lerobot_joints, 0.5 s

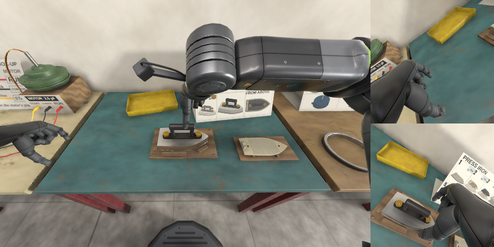R joints 121 24 -86 115 -104 90 -86, 452 1 213, 0 9 -100, 100 0 0, 49, tips 15 3 125, 15 90 125, 6 44 74, -10 40 67, -21 39 60. L joints 5 62 41 129 77 -97 24, 373 401 141, 0 -13 -99, -100 0 0, 49, tips 15 -3 125, 15 -90 125, 6 -44 74, -10 -40 66, -21 -39 60. Torso joints 178. Base. Head 0 37. Camera 164 2 479, 68 0 -73, 0 -100 0
{"right_j1.pos": 121.1, "right_j2.pos": 23.8, "right_j3.pos": -85.6, "right_j4.pos": 115.4, "right_j5.pos": -103.8, "right_j6.pos": 89.8, "right_j7.pos": -86.2, "right_grip.pos": 51, "right_thumb_x.pos": 15.3, "right_thumb_y.pos": 2.5, "right_thumb_z.pos": 124.7, "right_index_x.pos": 15.4, "right_index_y.pos": 89.6, "right_index_z.pos": 125.5, "right_middle_x.pos": 6.0, "right_middle_y.pos": 43.8, "right_middle_z.pos": 74.3, "right_ring_x.pos": -10.0, "right_ring_y.pos": 40.0, "right_ring_z.pos": 66.6, "right_little_x.pos": -21.0, "right_little_y.pos": 38.7, "right_little_z.pos": 59.8, "left_j1.pos": 5.0, "left_j2.pos": 62.1, "left_j3.pos": 40.7, "left_j4.pos": 129.0, "left_j5.pos": 76.8, "left_j6.pos": -97.1, "left_j7.pos": 24.2, "left_grip.pos": 51, "left_thumb_x.pos": 15.3, "left_thumb_y.pos": -2.5, "left_thumb_z.pos": 124.7, "left_index_x.pos": 15.4, "left_index_y.pos": -89.7, "left_index_z.pos": 125.5, "left_middle_x.pos": 6.0, "left_middle_y.pos": -43.7, "left_middle_z.pos": 74.3, "left_ring_x.pos": -10.0, "left_ring_y.pos": -40.2, "left_ring_z.pos": 66.5, "left_little_x.pos": -21.0, "left_little_y.pos": -38.7, "left_little_z.pos": 59.8, "t1.pos": 178.3, "forward.pos": 0.0, "left.pos": 0.0, "turn_left.pos": 0.0, "pan.pos": 0.0, "tilt.pos": 37.2}

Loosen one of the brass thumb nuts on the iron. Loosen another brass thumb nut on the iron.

{"right_j1.pos": 108.4, "right_j2.pos": 43.4, "right_j3.pos": -87.8, "right_j4.pos": 123.0, "right_j5.pos": -115.0, "right_j6.pos": 73.6, "right_j7.pos": -91.1, "right_grip.pos": 29, "right_thumb_x.pos": 15.3, "right_thumb_y.pos": 17.0, "right_thumb_z.pos": 124.5, "right_index_x.pos": 15.4, "right_index_y.pos": 75.6, "right_index_z.pos": 125.4, "right_middle_x.pos": 6.0, "right_middle_y.pos": 43.7, "right_middle_z.pos": 74.2, "right_ring_x.pos": -10.1, "right_ring_y.pos": 40.2, "right_ring_z.pos": 66.4, "right_little_x.pos": -20.7, "right_little_y.pos": 38.6, "right_little_z.pos": 59.8, "left_j1.pos": 12.9, "left_j2.pos": 60.3, "left_j3.pos": 19.3, "left_j4.pos": 139.5, "left_j5.pos": 72.5, "left_j6.pos": -87.4, "left_j7.pos": 46.5, "left_grip.pos": 28, "left_thumb_x.pos": 15.3, "left_thumb_y.pos": -17.0, "left_thumb_z.pos": 124.5, "left_index_x.pos": 15.4, "left_index_y.pos": -75.6, "left_index_z.pos": 125.4, "left_middle_x.pos": 6.0, "left_middle_y.pos": -43.7, "left_middle_z.pos": 74.2, "left_ring_x.pos": -10.1, "left_ring_y.pos": -40.4, "left_ring_z.pos": 66.3, "left_little_x.pos": -20.7, "left_little_y.pos": -38.6, "left_little_z.pos": 59.8, "t1.pos": 178.5, "forward.pos": 0.0, "left.pos": 0.0, "turn_left.pos": 0.0, "pan.pos": 0.0, "tilt.pos": 37.2}
